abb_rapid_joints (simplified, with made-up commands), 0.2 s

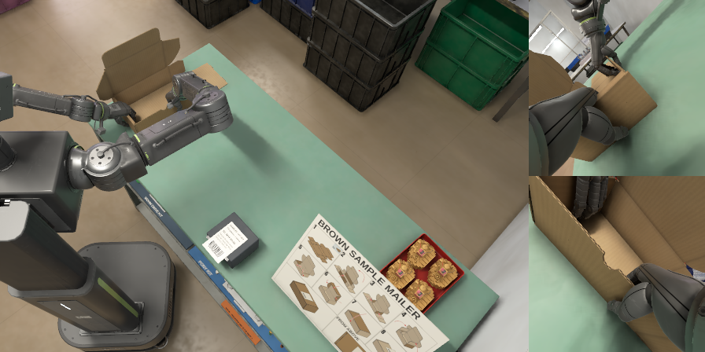R joints 90 59 -121 90 100 -35 -21, 513 -308 817, -14 -15 -98, 69 69 -20, 0, tips 13 33 103, 18 43 104, 3 42 104, -10 40 101, -23 41 92. L joints 78 10 -112 94 30 -36 65, 459 -138 820, 9 -12 -99, -58 80 -15, 6, tips 13 -30 105, 18 -48 105, 3 -48 105, -11 -48 102, -24 -52 92. Torso joints 715. Base. Camera -457 -537 2084, 48 -5 -88, -4 -100 4
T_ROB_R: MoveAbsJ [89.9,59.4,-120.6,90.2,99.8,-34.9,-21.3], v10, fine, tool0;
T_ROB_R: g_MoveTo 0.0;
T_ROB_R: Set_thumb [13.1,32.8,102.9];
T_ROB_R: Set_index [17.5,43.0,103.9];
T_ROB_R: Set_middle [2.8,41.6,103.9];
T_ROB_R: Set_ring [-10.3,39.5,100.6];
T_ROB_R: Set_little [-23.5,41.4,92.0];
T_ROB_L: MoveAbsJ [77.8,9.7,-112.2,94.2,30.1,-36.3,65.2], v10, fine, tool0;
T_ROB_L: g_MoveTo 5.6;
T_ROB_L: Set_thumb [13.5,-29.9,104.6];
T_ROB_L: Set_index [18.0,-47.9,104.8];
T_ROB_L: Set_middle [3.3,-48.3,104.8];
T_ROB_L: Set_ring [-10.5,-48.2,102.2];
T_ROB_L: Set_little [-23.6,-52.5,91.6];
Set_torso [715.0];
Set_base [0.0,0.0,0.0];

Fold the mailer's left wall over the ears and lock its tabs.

T_ROB_R: MoveAbsJ [89.9,59.0,-120.8,89.9,99.5,-35.4,-20.8], v10, fine, tool0;
T_ROB_R: Set_thumb [15.2,65.3,83.6];
T_ROB_R: Set_index [15.6,22.1,91.1];
T_ROB_R: Set_middle [5.2,27.6,94.6];
T_ROB_R: Set_ring [-9.0,33.5,97.2];
T_ROB_L: MoveAbsJ [78.9,8.3,-112.8,93.5,33.8,-37.7,64.8], v30, fine, tool0;
T_ROB_L: g_MoveTo 0.0;
T_ROB_L: Set_thumb [18.0,-65.4,82.6];
T_ROB_L: Set_index [16.5,-30.9,96.3];
T_ROB_L: Set_middle [3.8,-39.2,100.8];
T_ROB_L: Set_ring [-10.0,-43.2,100.6];
T_ROB_L: Set_little [-23.3,-51.7,91.5];
Set_base [0.1,0.0,0.0];
